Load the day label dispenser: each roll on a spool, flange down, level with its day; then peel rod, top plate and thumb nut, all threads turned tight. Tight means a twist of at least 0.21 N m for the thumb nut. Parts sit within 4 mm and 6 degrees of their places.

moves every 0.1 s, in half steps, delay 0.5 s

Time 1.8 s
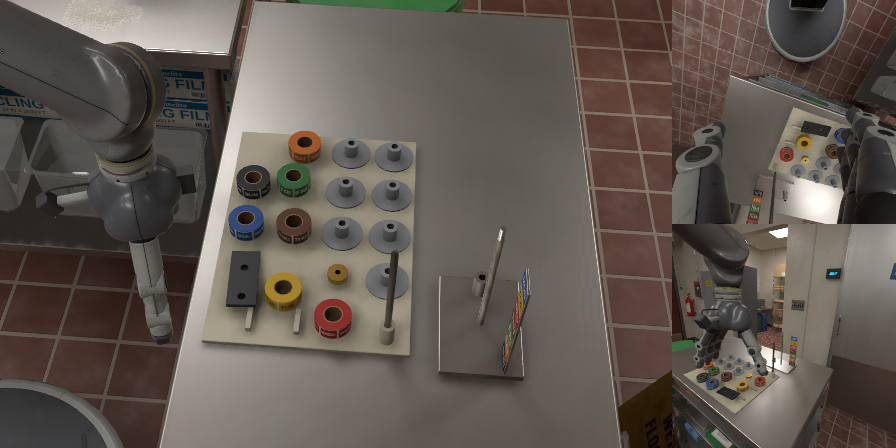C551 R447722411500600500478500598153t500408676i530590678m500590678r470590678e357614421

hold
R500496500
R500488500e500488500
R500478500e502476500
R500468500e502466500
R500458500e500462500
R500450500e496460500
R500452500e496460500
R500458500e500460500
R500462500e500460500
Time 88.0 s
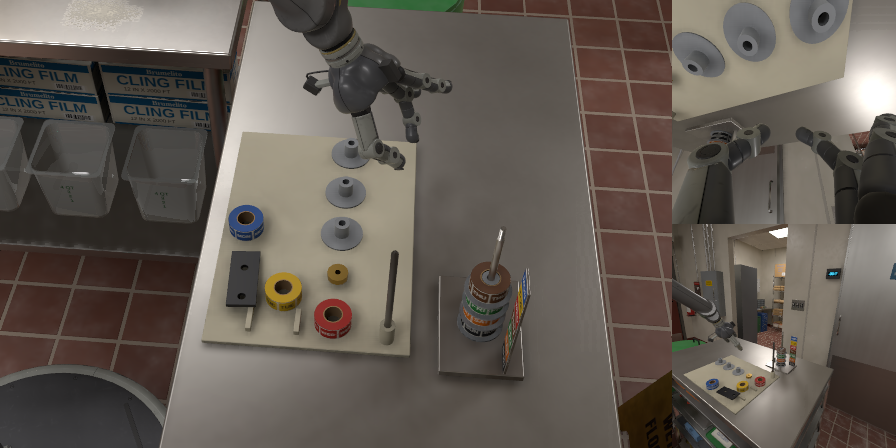C551 R525756496551584482542494590033t500470675i530619662m500526677r470619662e410642521

R493520511
hold
R500500500
hold
hold
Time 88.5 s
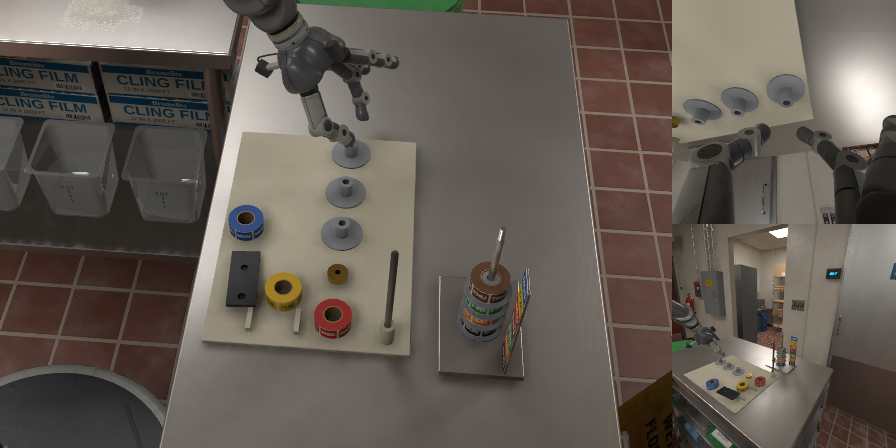C551 R508763512552583483540494591035t500470676i530624657m500527678r470624657e392647528

R500512500
R500530500500498502500
R502536498
R502532498t500502500m500498500
R500524500t500506500m500495500
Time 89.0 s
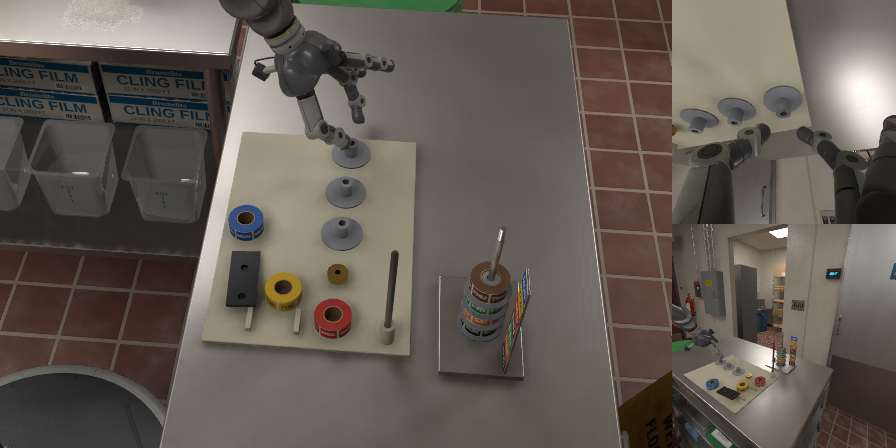C551 R507766513552584483540494591035t500470676i530624657m500527678r470624657e391650528

R500514500
R500506500t500506500m500495500
R500502500t500506500m500495500
R500502500t500506500m500495500
Rt500506500m500495500
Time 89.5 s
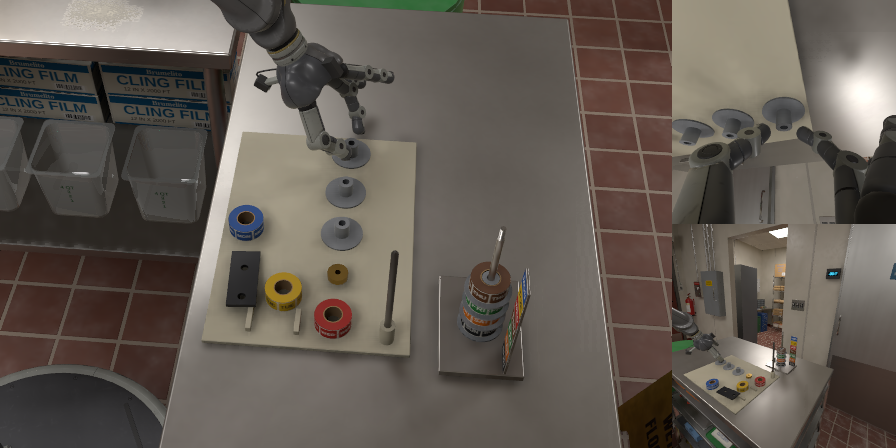C551 R507773513551584483539494592035t500470676i530624657m500527678r470624657e394653528

R500490500t500503499i500499501m500495498r500499501e490504503
R500474500t500505497i500496504m500490496r500496504e482494504
R498454500t500508496i500493506m500485494r500493506e488472501
R500440500i500491507r500491507e486458499
R500444500t500509497i500490508r500490507e486464499
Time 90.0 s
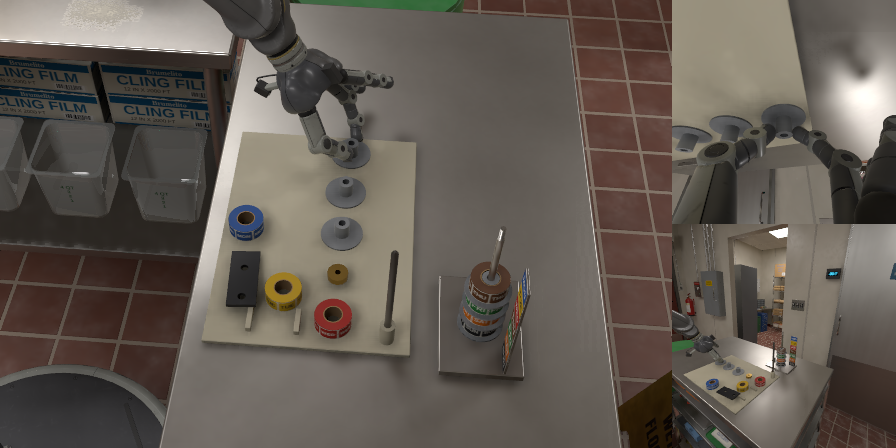C551 R507775513552584483539494592021t500477676i530624657m500521678r470624657e395655528

R500458498i500493505m500486495r500493505e488474499
R502476500i500497502e494488499
Re494500501
R500500498i500497502r500502499
hold
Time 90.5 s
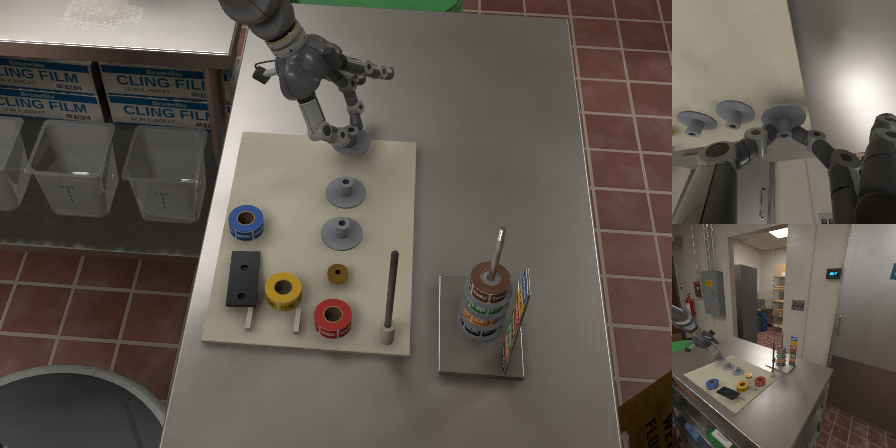C551 R507766514552584484539494592018t500479676i530616664m500520678r470616664e391649528

hold
R510488483
R522472460
R532458437
R539450425
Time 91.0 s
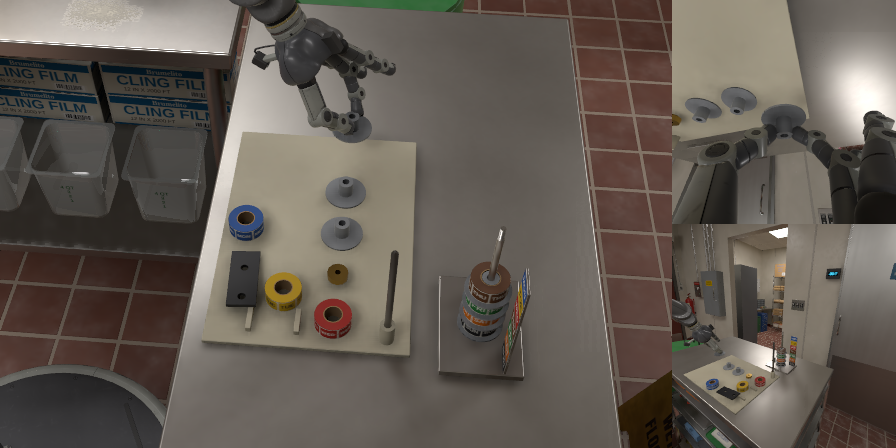C551 R507760513552584483539494592018t500479676i530609670m500520678r470606672e390646528

R542446422
R542446422
R542446422500502500500
R540446419e545450452
R540448421e543456452
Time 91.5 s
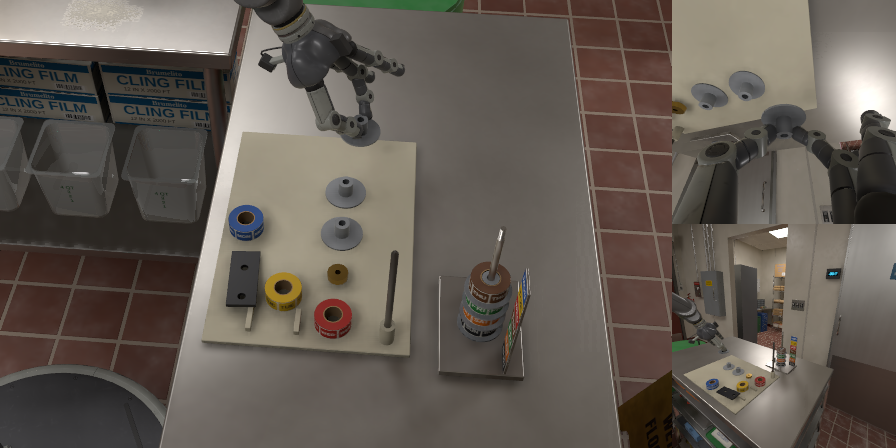C551 R511754505552584483539494592018t500479676i530606671m500520678r470608670e396638525

R542446422e541458450
R542446422e539460447
R542446420e535466449
R542446422e533470451
R542446422e533474451
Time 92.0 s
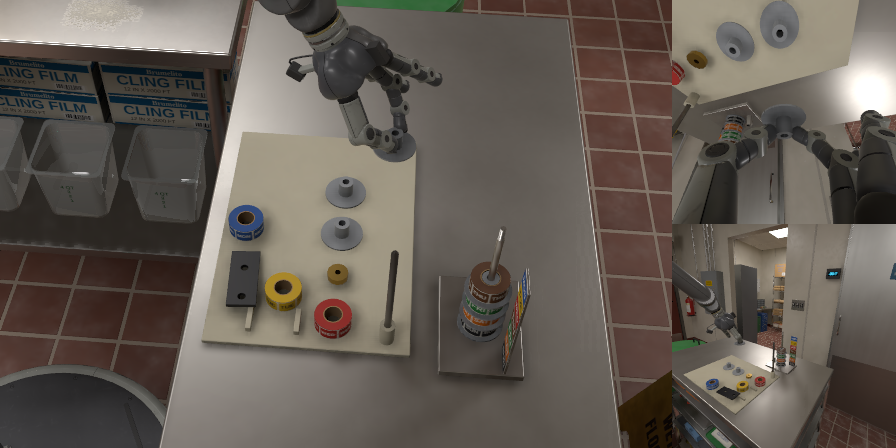C551 R523739484552584483540494592018t500479676i530606671m500520678r470608670e412620512

R544452418500500498500e535480449
R544458416e537486449
R544466416e539490445
R544474416e544498444
R539488423e541504450
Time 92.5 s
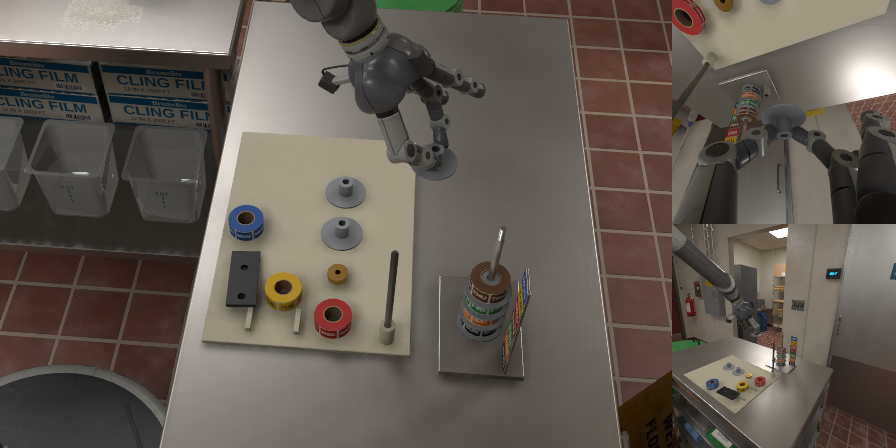C551 R535724462551584483540494592018t500479676i530606671m500520678r470608670e422610498

R532498439e536508459
R520510464502500498500e525510472
R507518485e516508483
R502516496e507504493
R500506500e502502498
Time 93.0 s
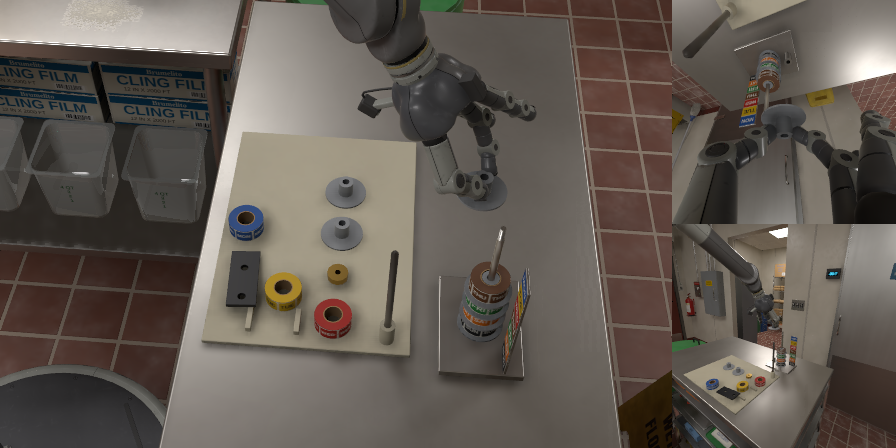C551 R548714439552584483540494592018t500479676i530606671m500520678r470608670e433607483

Re500500502
hold
hold
R500504500
R500506500500500502500
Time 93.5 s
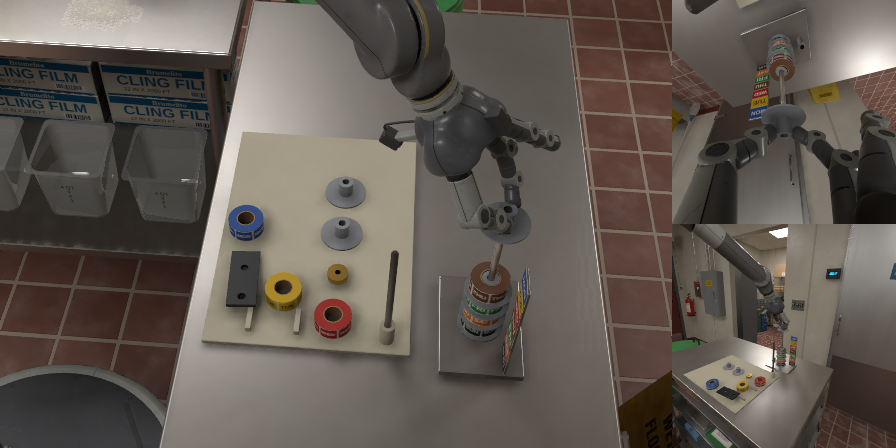C551 R553716429552584484540493592018t500479676i530606671m500520678r470608670e440609476

R498510500
R498514502
R500522500
R500532500
R500546500
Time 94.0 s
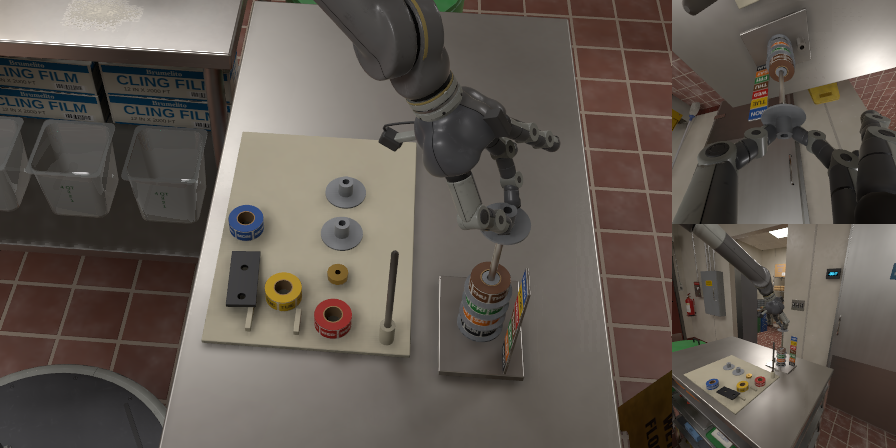C551 R553717429552584484540493592018t500479676i530606671m500520678r470608670e440609477

R500560500
R500568500
R500572500
R498562500
R500546502e515518485
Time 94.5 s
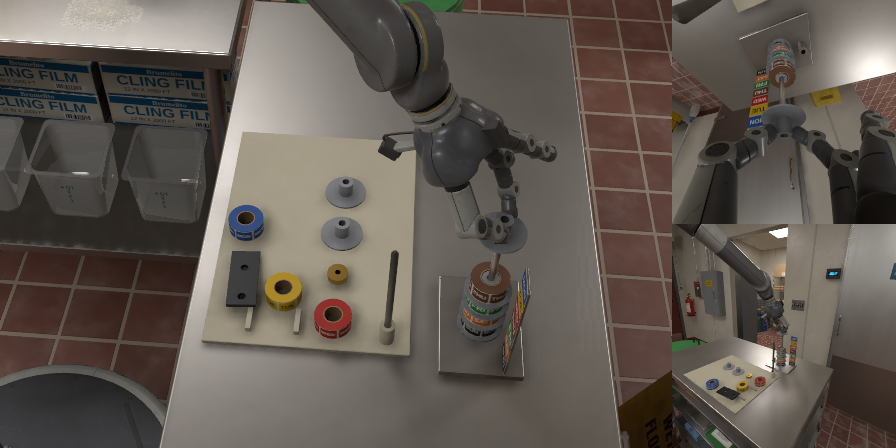C551 R553721430552584484540493592018t500479676i530606671m500520678r470608670e442611476

R500530502
R498520500t500507498m500487495
Rt500503499m500494498
Rt500499500m500501500
Rt500498500m500502500
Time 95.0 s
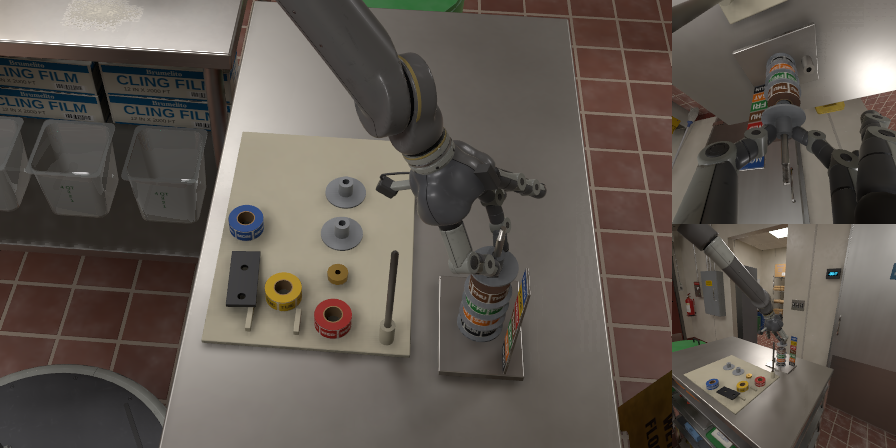C551 R553739429551584484540493591018t500479676i530606671m500520678r470608670e449618471

Rt500497500m500503500
R500498500t500496500m500504500
Rt500495500i500507495m500504500r500506496
Ri500510493r500511492
Ri500514490m500502500r500511491
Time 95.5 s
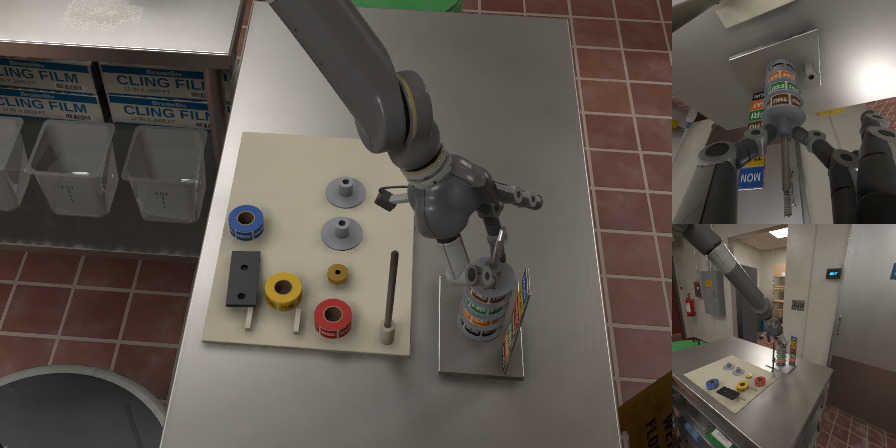C551 R553745429552584484540493592020t500478676i530606671m500521678r470608670e451620469

R496494504r500511491
R479474510i500506495
R462452518i500505496r500505495
R447436527i500505496r500502498
R441438531t500494500i500505496m500505500
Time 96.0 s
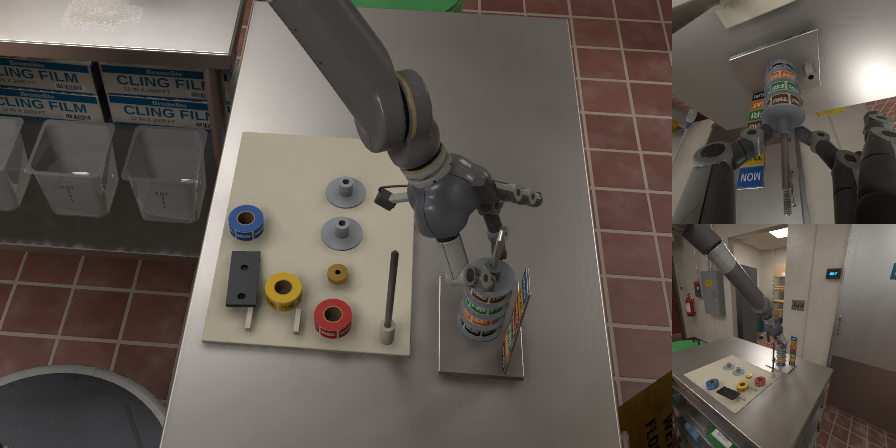C551 R553745430552584484540493592030t500473676i530611668m500525678r470613667e451620469

R434462542498504500500t500486500m500514500e442456545
R429492548498506502500t500484500m500515500e449472547
R438520542498506502500e472484523
R447540533500506502500e495486485
R452548522500506502500
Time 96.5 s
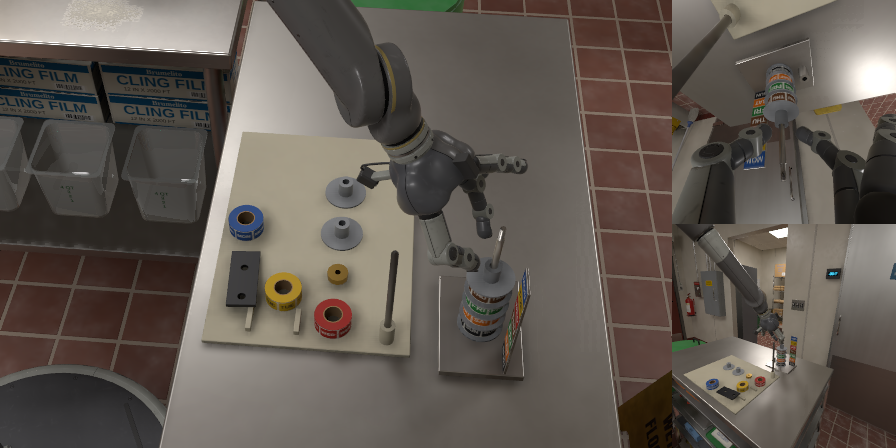C551 R546736433552584484539493592032t500472676i530622660m500526678r470623658e443609471

R455544510500506500500t500499500
R455540506500506500500e518496454
R452544497500506500500e519508472
R444554481498506502500e528512456
R441556460500506500500e536518443
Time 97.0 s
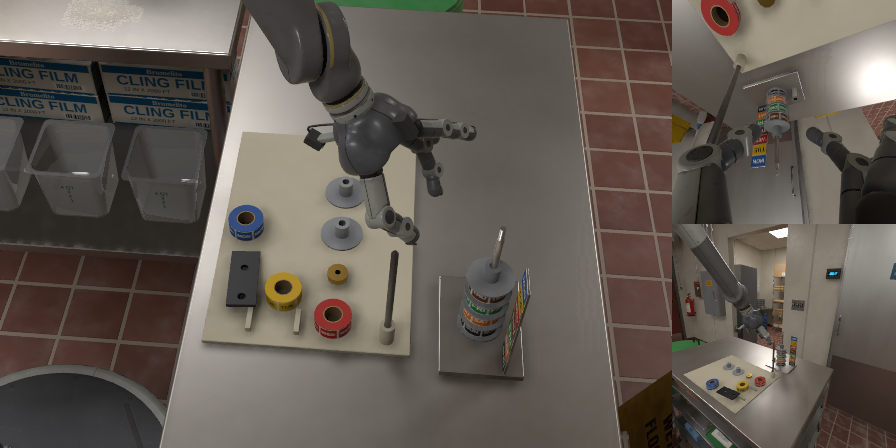C551 R528735445551584481543494590062t500456676i530625657m500542678r470624657e433600474

R443556442502508500500e536522437
R449556443500506500500e536528439
R456556456500504500500e537536449
R467552471e534538463
R479540484500502500500e524532478
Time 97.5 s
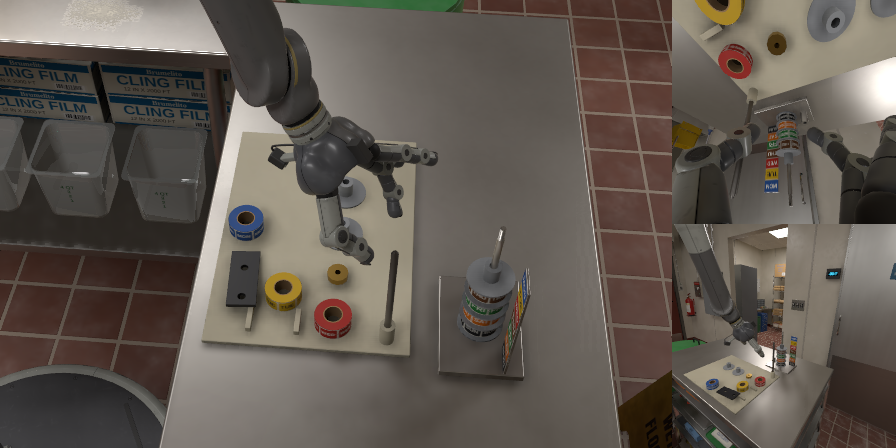C551 R516746445550584478548495587063t500456676i530625657m500542678r470624657e440599460

R487526493
hold
hold
hold
hold
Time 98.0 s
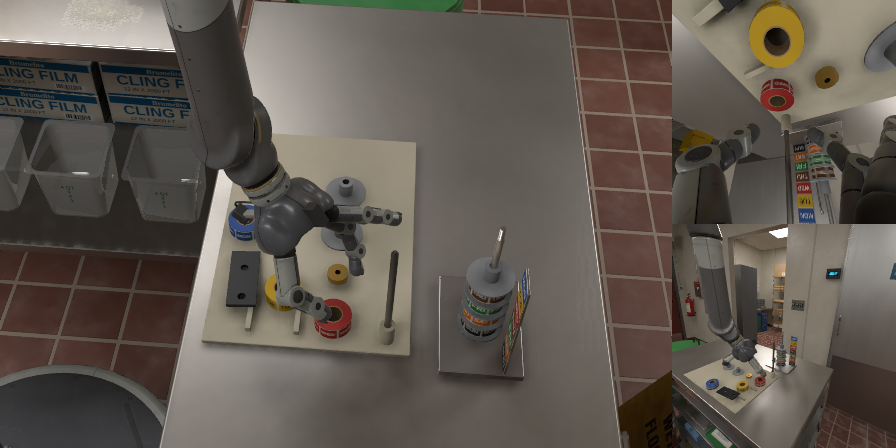C551 R502763431549584475553494585063t500456676i530625657m500542678r470624657e450608446

R500518500
R500536502500498502500
R500538500
R502530500t500504500m500495500
R500520500t500505500
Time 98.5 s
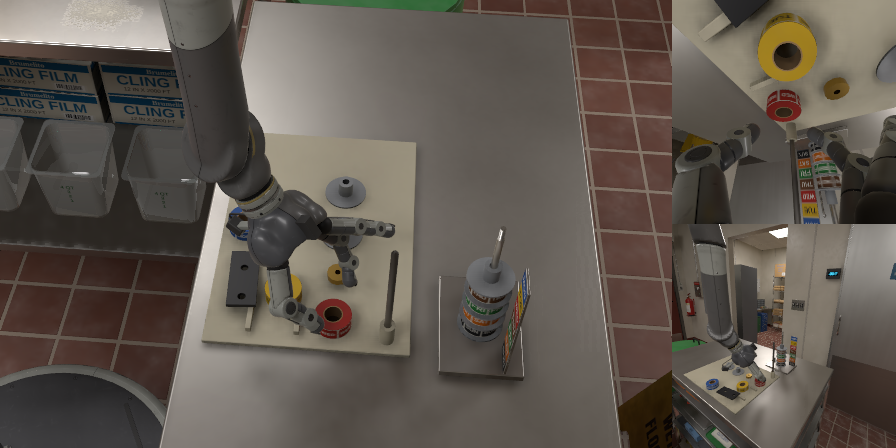C551 R500766430549584474554495584063t500456676i530625657m500542678r470624657e452611445

R498512500t500505500m500495500
Rt500505500m500494500
R500502500t500505500m500494500
R500502500t500505500m500494500
R500500500t500501500m500498500
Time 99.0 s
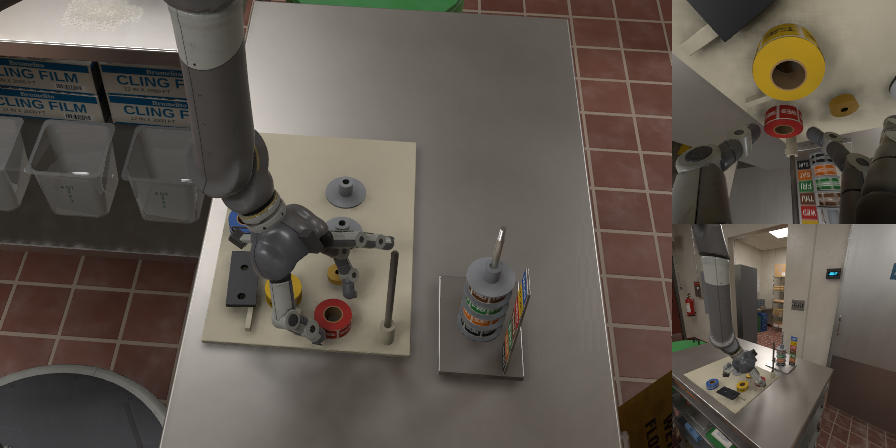C551 R500774430548584475553495585063t500456676i530625657m500542678r470624657e456618445

R500486500t500504499i500498502m500493498r500498501
R500466500t500507498i500494505m500488497r500493506e484468496
R500448500t500509498i500493506m500485496r500493506e474452498
R498440500t500509498i500493506r500492506e467446505
R500448500t500510498i500492506r500492506
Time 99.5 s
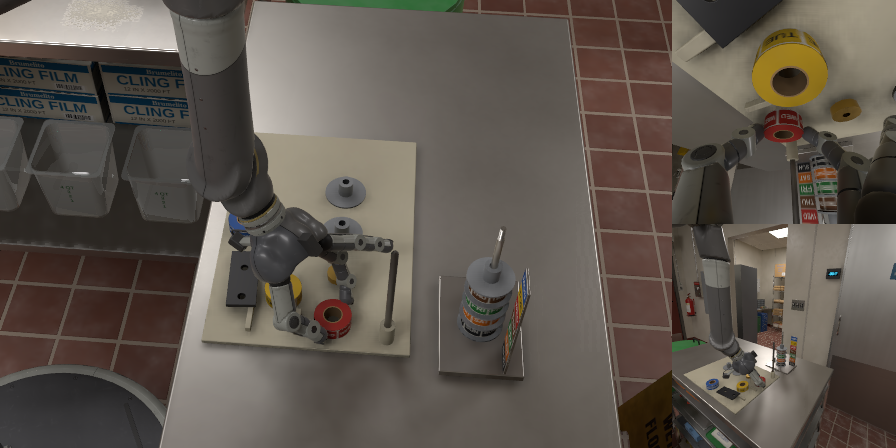C551 R500776430548584475553495585049t500462676i530625657m500535679r470624657e457619445

R500464500i500492506r500492506
R500482500i500492506r500492505
Ri500492505r500492505
Rr500492505
Ri500497502r500492505
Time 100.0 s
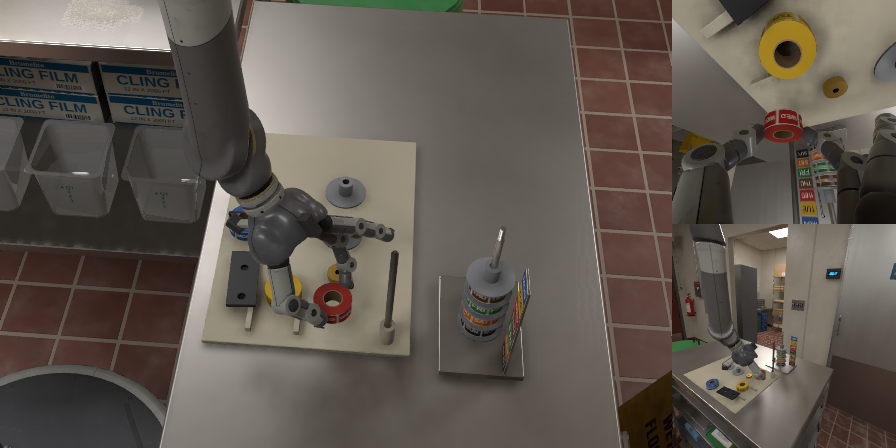C551 R500764430548584475553495585048t500463676i530618663m500533678r470616664e451610445

R502496502i500496502r500492504
R515478515
R529456531
R538438544i500497501r500497501
R544430546i500496502e449462568
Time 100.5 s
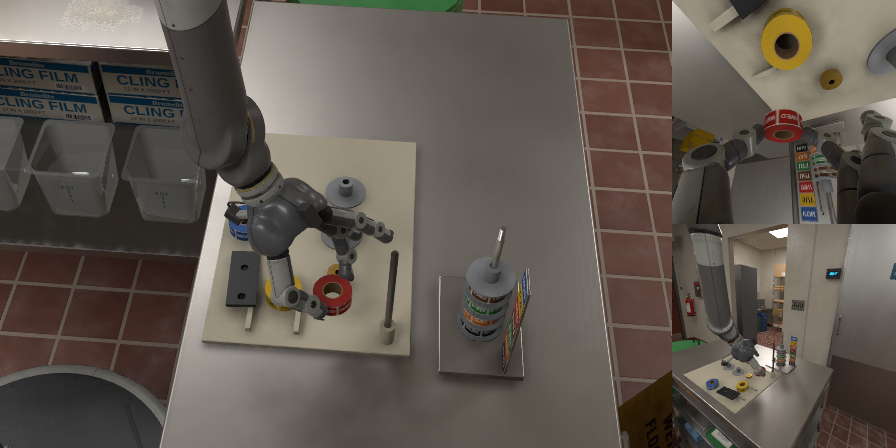C551 R500761430548584475553495585047t500463676i530606671m500533678r470605671e448605446

R541438538e454472562
R534450525i500496502e462484557
R531456517498502502500e464492561
R533454513
R533456509500500498500
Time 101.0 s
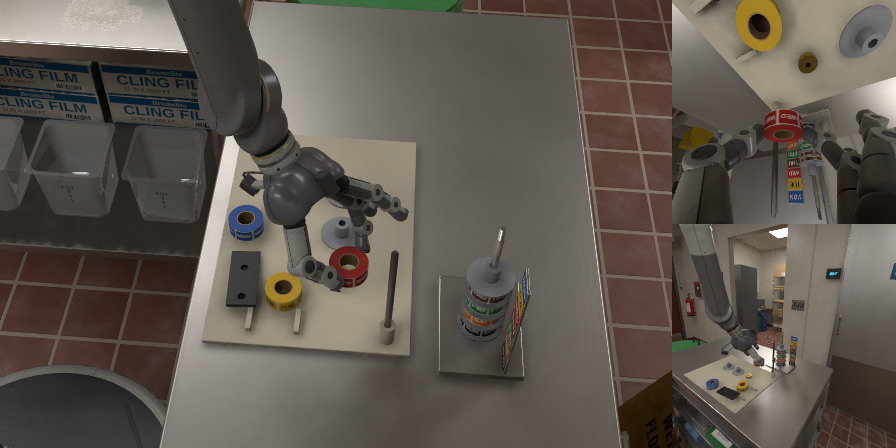C551 R507750437548584475553495585047t500463676i530601674m500533678r470596676e442600454

R530460499
R529462491i500498500
R534456485
R547444470
R559440453500500502500
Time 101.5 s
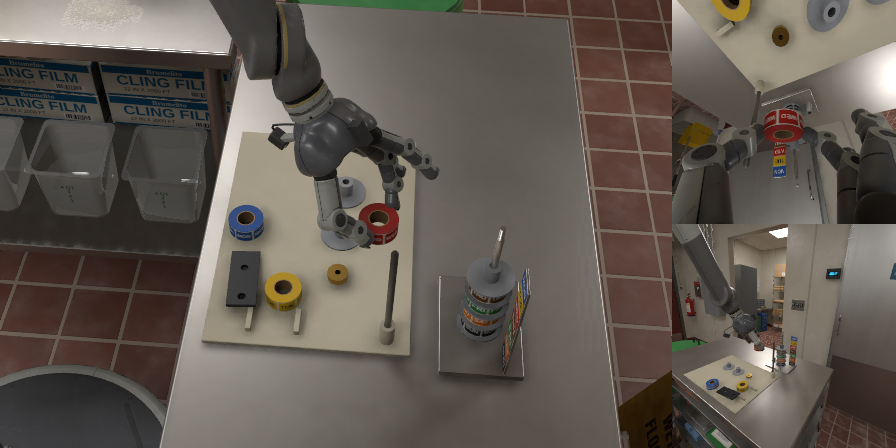C551 R516736444548584474553495584047t500463676i530596676m500533678r470595676e431595469

R567446446
R573460455e523510426
R577474473e534524421
R576484483e538538415
R568494486e537542431
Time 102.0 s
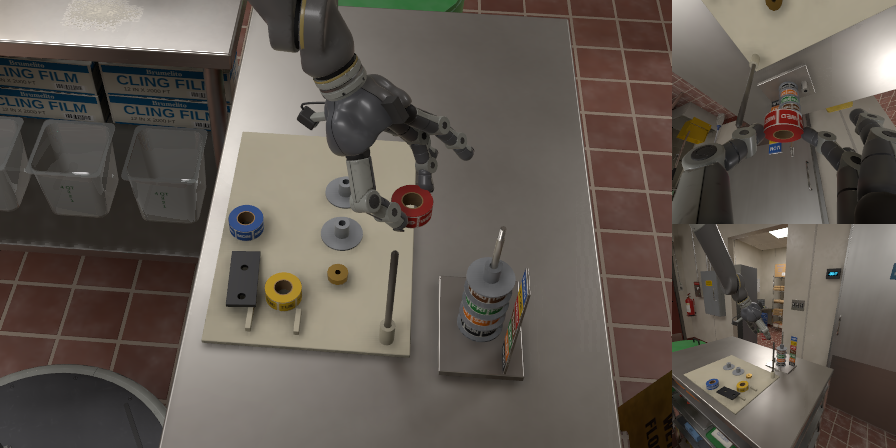C551 R525724440548584474553495584047t500463676i530594676m500533678r470595676e431589454

R555502493e533540453
R532516501e525534468
R510530503e518526482
R500546502497500494500e518520506
R496560502493500487500
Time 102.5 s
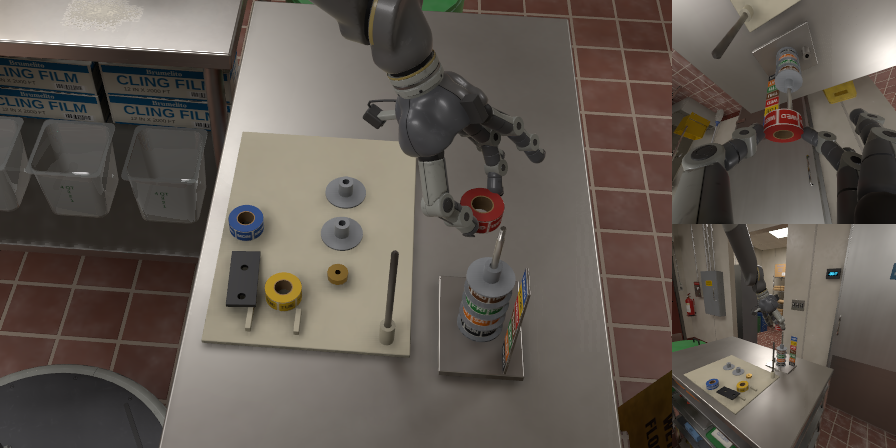C551 R546714431547584474554496584047t500463676i530594676m500533678r470595676e439593431

R493572505491500485500
R491576507489498485500
R493560505491498487500
R496538504495500491500
R496516502
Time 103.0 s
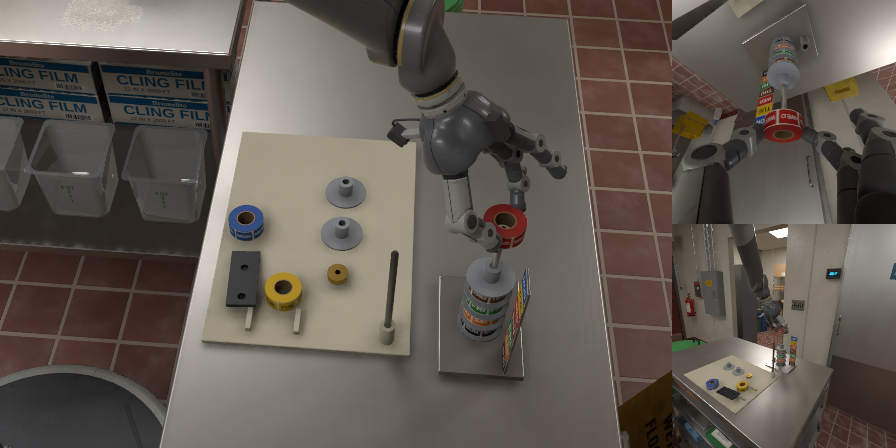C551 R554723430549583473554496584047t500463676i530594676m500533678r470595676e446603423

hold
hold
hold
hold
R498504500
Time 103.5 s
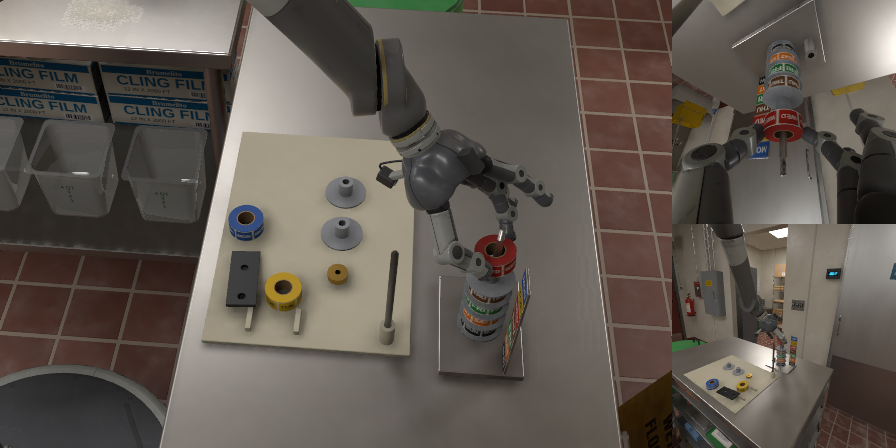C551 R553738431558575467553496584047t500463676i530594676m500533678r470595676e452610435

R498508500
R500508500
R502504500
R502502498502498500500
R502502496504498504500
R503504494505500509500
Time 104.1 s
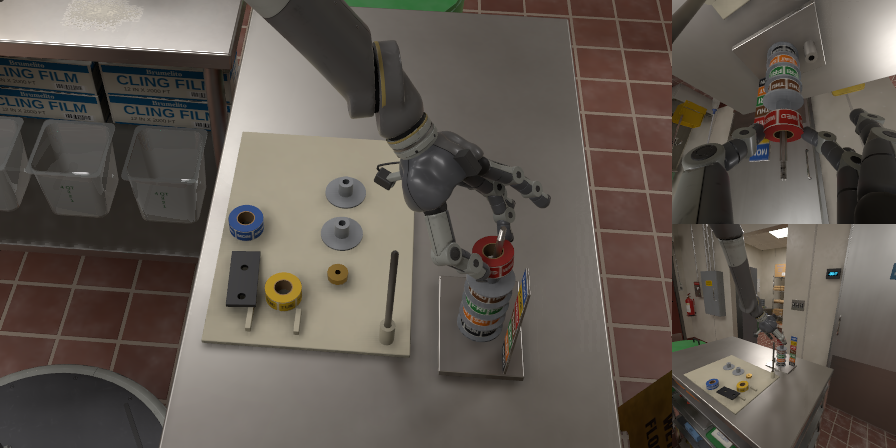C551 R552738431558575467553496585047t500463676i530594676m500533678r470595676e452610435

R504506496509500513500
R504508498509500513500
R502510498507500511500
R502510500507500509500
R502508500
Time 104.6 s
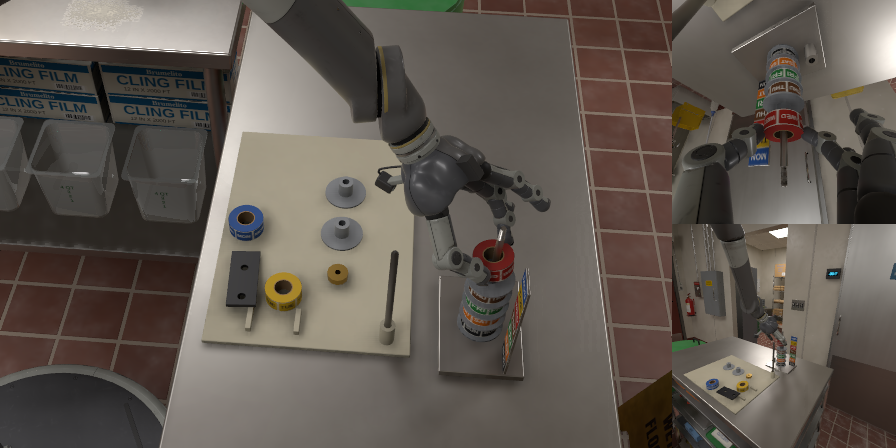C551 R553740430557576469553496585047t500463676i530594676m500533678r470595676e453611434

R500510498502500502500
R500510502
R500510502
R500510500t500507498m500489497
R500504500t500502499m500496499
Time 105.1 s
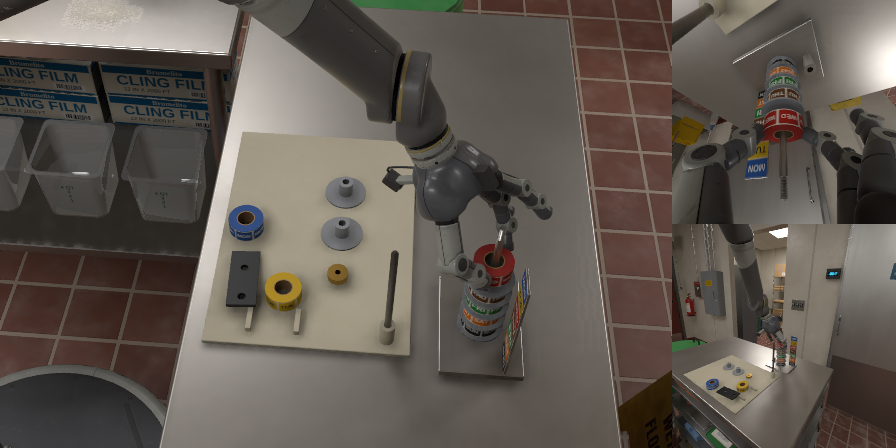C551 R553743430548584474553495584047t500463676i530594676m500533678r470595676e454614428

R500498500t500499500m500501500
Rt500498500m500502500
Rt500497500m500503500
Rt500496500m500504500
Rt500495500i500514493m500506500r500514493
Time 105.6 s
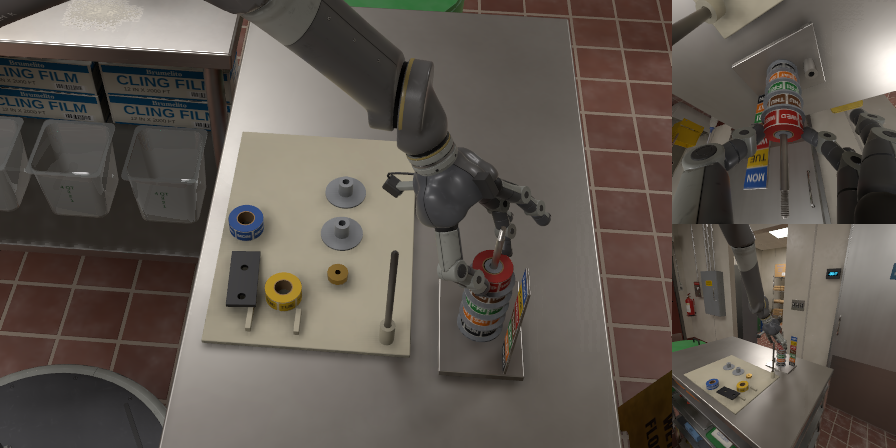C551 R553746430547584475553495584048t500463676i530594676m500534678r470595676e455616427

Rt500497500i500520489m500504500r500520489
R496498504i500517490r500522486
R476490518i500515490r500515489
R454482536i500511492r500511491
R444488559i500509493
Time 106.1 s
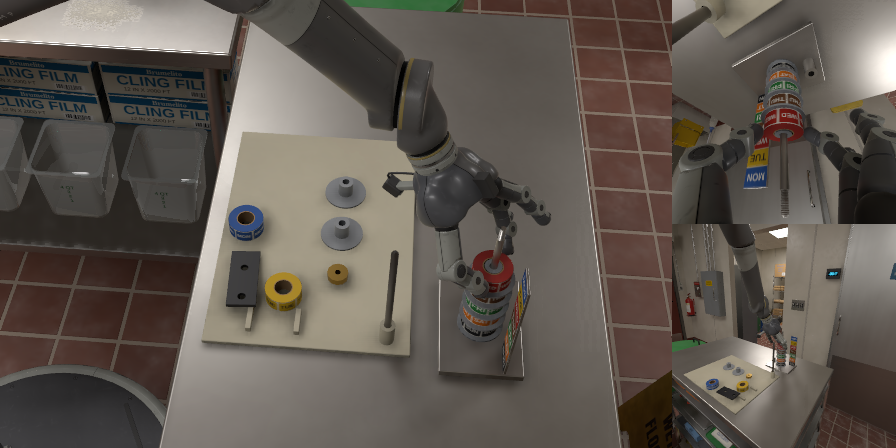C551 R553745430548584475553495585055t500459676i530595676m500538678r470595676e455616427

R450502578t500504500i500506495m500496500r500505496
R469516593t500512500m500488500
R487524599500498500500m500488500r500501499
R487528599t500503500m500496499r500499501
R477528596500498500500t500506499i500495504m500492498r500495504
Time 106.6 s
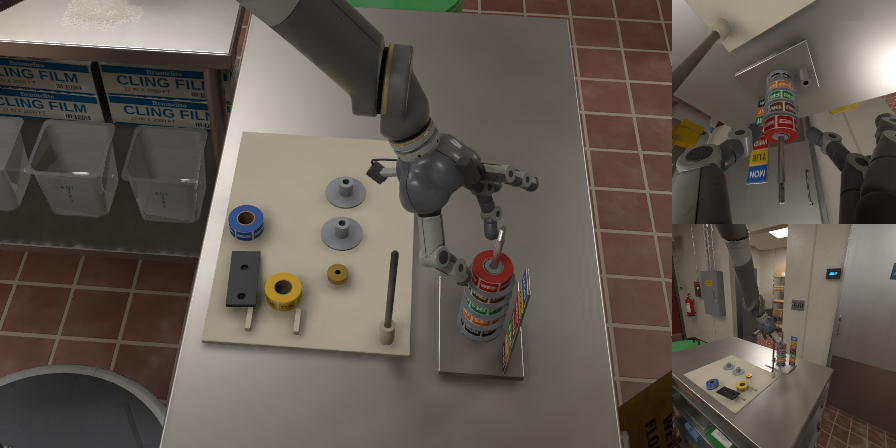C551 R548743434548584475553495585060t500457676i530618662m500541678r470620661e453611430

R463526591t500501500i500501500m500498500r500501500
R450526584500498500500t500505499i500499501m500493499r500499501
R437526574500496498500t500502500i500503498m500501501r500503498
R423524565t500502500i500501500m500497500r500501500
R414522554500498500500t500500501i500501499m500502501r500501499
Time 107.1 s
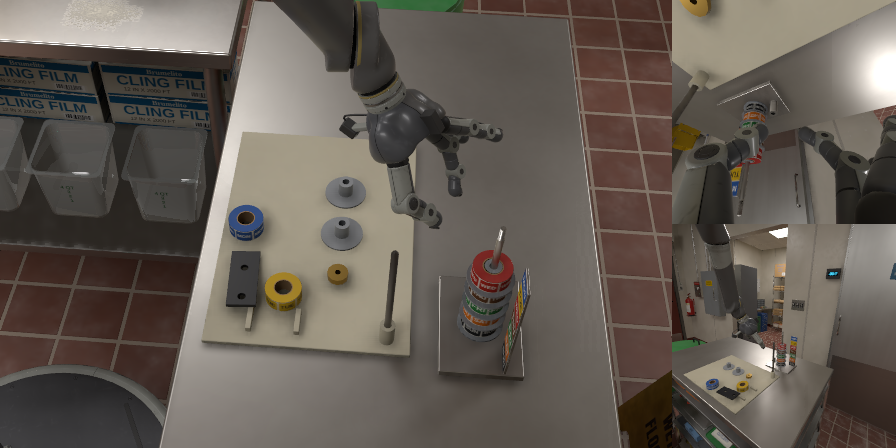C551 R539748462548584476552495585041t500466676i530624657m500531678r470624657e453612445

R415524546500498500500
R426534539500498500500i500501498
R440542535i500504497
R464540523m500501500
R483530514i500504496
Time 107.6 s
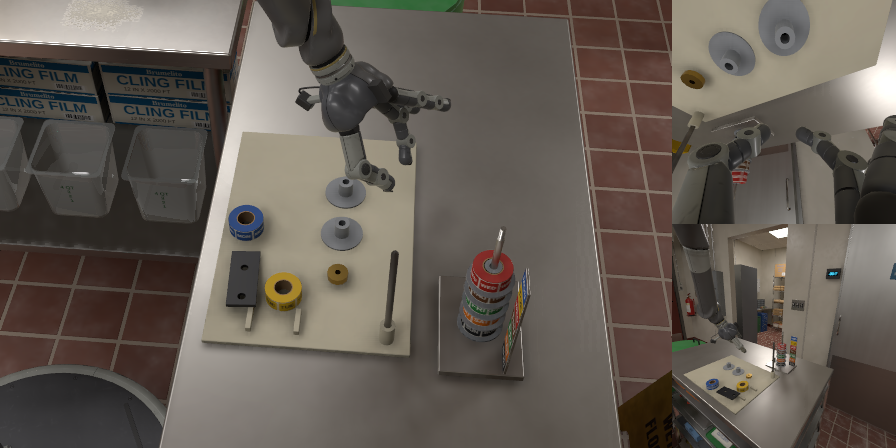C551 R521755483550584477550494586033t500470675i530625657m500526678r470624658e450614461

R495514506i500501499
hold
R500500500
hold
R500502500
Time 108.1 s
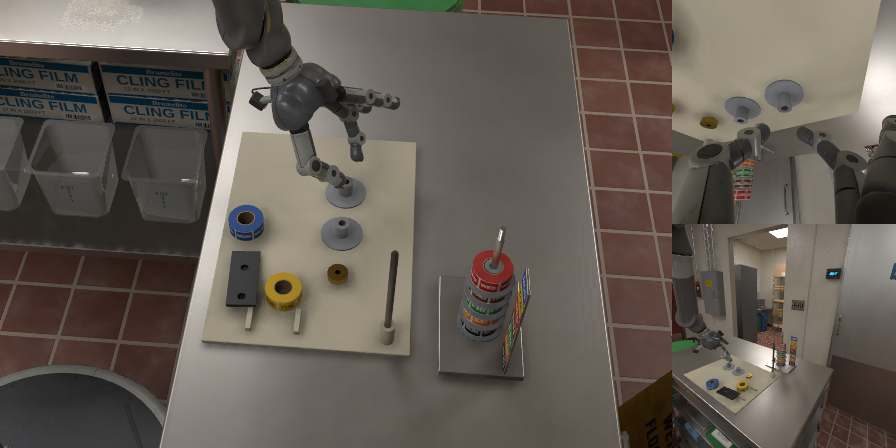C551 R505765492550584477549494587035t500469676i530624657m500528678r470625657e447617472

R500516500
R498532500
R498536500500498500500
R500530500t500505500m500496500
R500520500t500506500m500495500
R500512500t500506500m500495500
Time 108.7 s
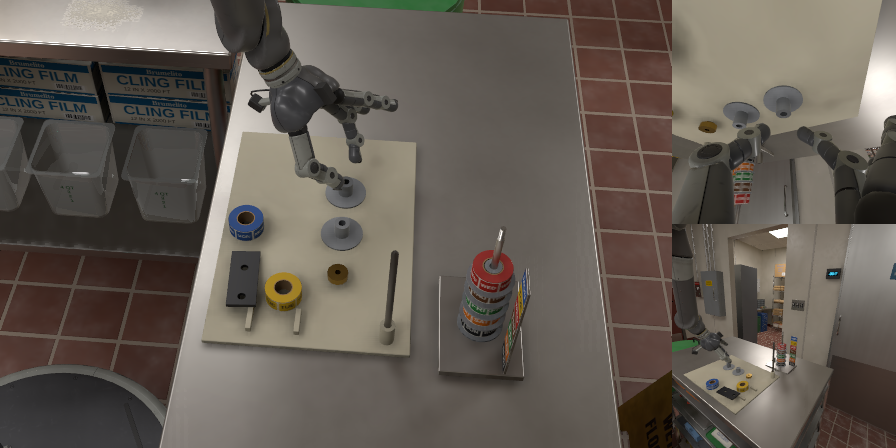C551 R505766492550584477549494587036t500469676i530625657m500528678r470625657e448618473

R500506500t500506500m500495500
R500504500t500506500m500495500
Rt500506500m500495500
Rt500501499m500498499
R500484500t500504498i500497502m500493497r500497502
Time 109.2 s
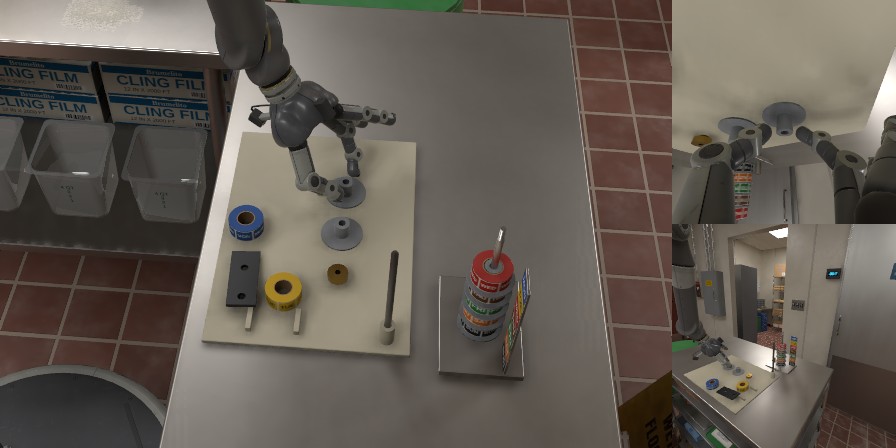C551 R505774492550584478549494587032t500471676i530625657m500526678r470625657e450625476

R500466500t500507497i500493506m500488495r500493506e493472485
R498448500t500509497i500493506m500486495r500493506
R500440498i500492506r500492506
R500448500i500492506r500492506
R500464500i500492506r500492506
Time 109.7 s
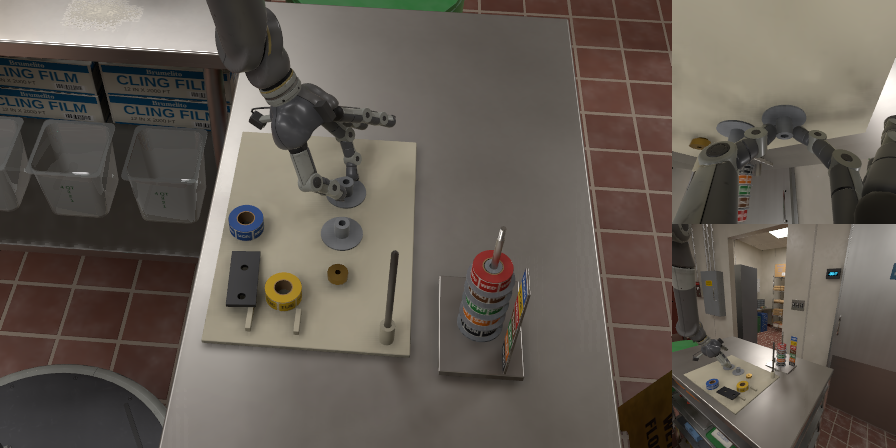C551 R505775492550584478548494587021t500478677i530625657m500522679r470625657e450626476

R502482500i500492505r500492505
Ri500492505r500492505
Ri500492505r500492505
Ri500492505r500492505
R500496496i500492504r500492504
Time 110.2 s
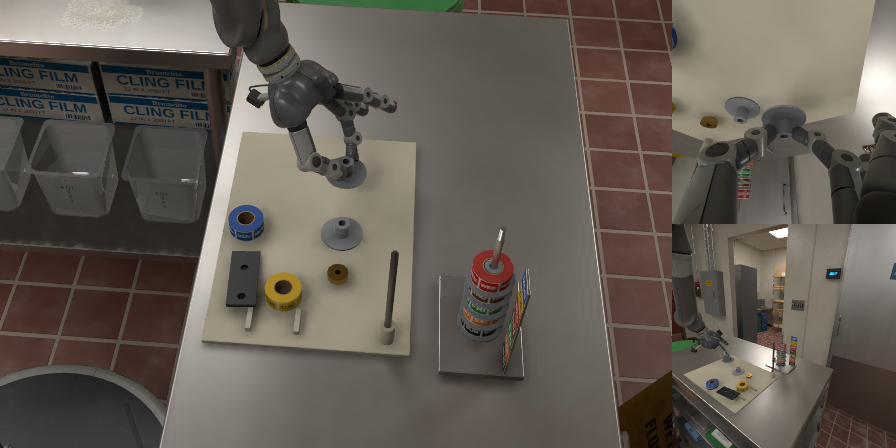C551 R504762492550584478548494587019t500478676i530615665m500520678r470615665e446615472

R514482479
R530464461
R539448445i500496501r500496502
R546440438
R548438436
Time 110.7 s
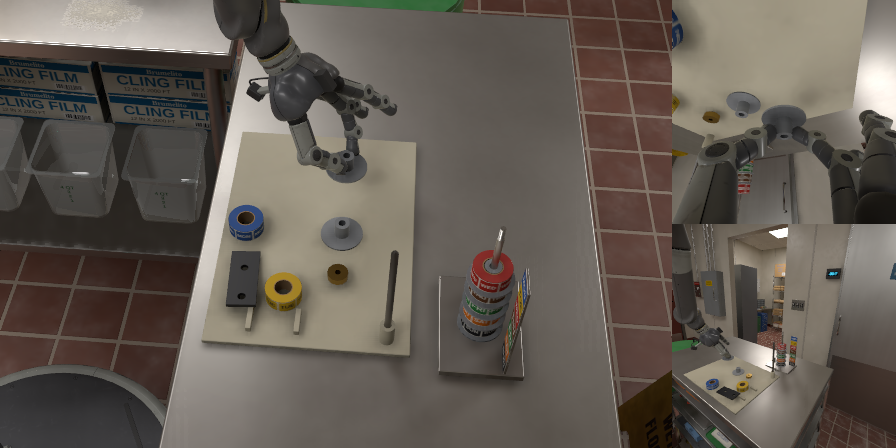C551 R505760492550584478548494587018t500478676i530604672m500520678r470604672e446613471

R548440436e492464441
R548440436e490468441
R548438434500502500500
R548438434
R548438436
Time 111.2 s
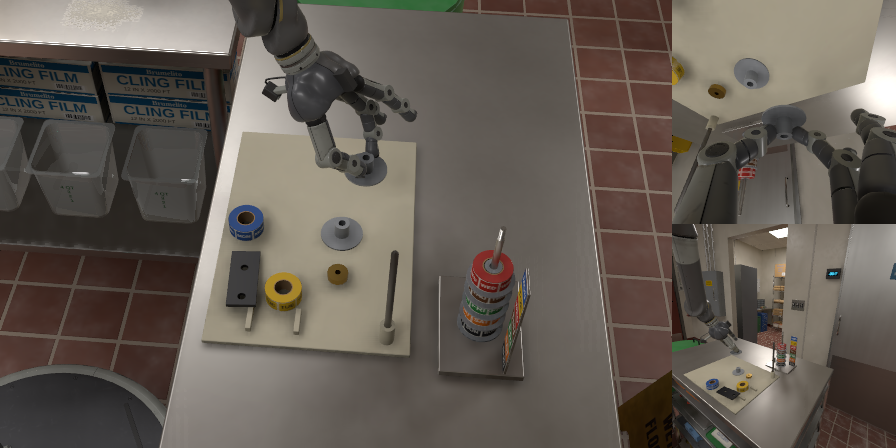C551 R513749481550584478548494587018t500478676i530595676m500520678r470595676e444605462

R548440436
R551440432498500500500
R551446430
R555454429
R555466427
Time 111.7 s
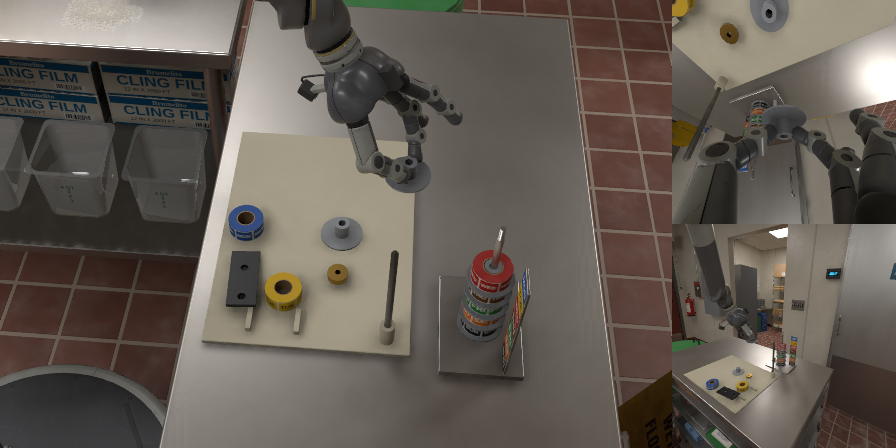C551 R527732463550584478549494587018t500479676i530594676m500520678r470594677e441596446

R555478427
R546490438e517524449
R535504453e517528451
R521514474e515522473
R507518491
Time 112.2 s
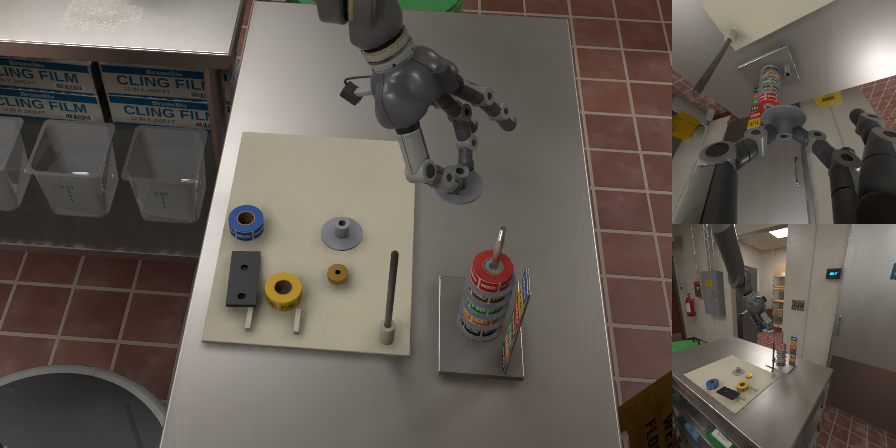C551 R542716445550584477549495587018t500479676i530594676m500520678r470594677e439593432

R500512500
hold
hold
hold
R502502502
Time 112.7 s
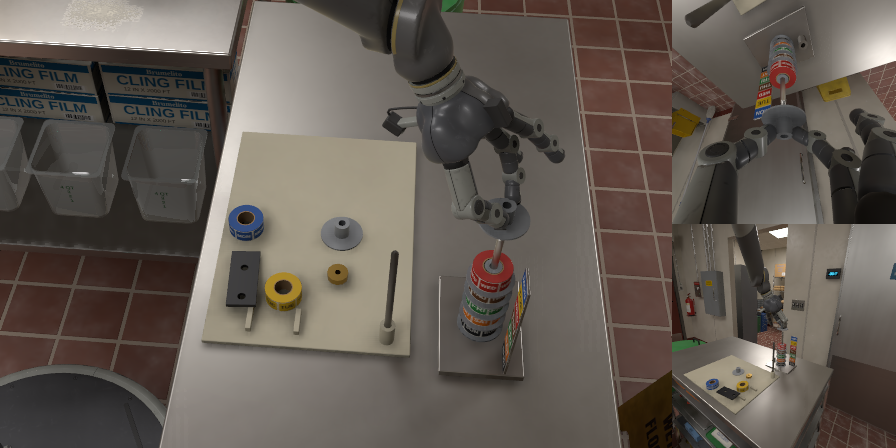C551 R553715430549584477549495587018t500479676i530594676m500520678r470594677e443599420

R502506502
R500512500500500502500
R500518500
R500528500
R500538500
